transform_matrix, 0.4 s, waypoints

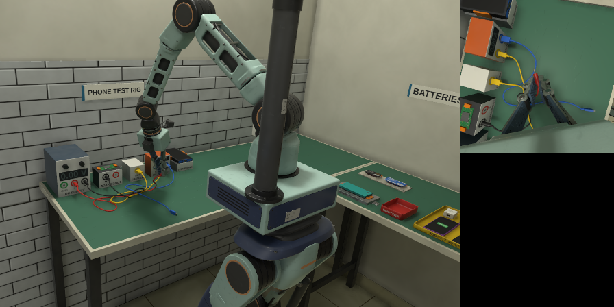R 532 49 90, 17 -31 -94, -88 -47 -1, 10. Base. Camera -620 714 657, 71 -61 -34, -63 -77 8
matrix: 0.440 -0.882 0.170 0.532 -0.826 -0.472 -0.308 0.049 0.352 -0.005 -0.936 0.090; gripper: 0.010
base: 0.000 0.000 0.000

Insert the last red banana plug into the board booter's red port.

matrix: 0.748 -0.601 0.283 0.554 -0.563 -0.800 -0.210 0.098 0.353 -0.002 -0.936 0.104; gripper: 0.000
